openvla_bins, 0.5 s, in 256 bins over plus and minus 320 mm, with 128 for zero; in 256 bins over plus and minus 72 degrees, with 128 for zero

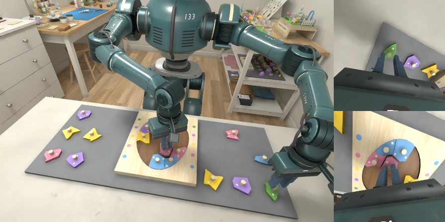R -1 115 592, -5 76 65, -93 21 -31, 12. L 321 207 505, -5 76 65, -100 2 -9, 24. Base. Camera 529, 4 -76 -65

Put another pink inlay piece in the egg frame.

128 131 130 128 128 128 1 128 133 132 128 128 128 56 128 128 128
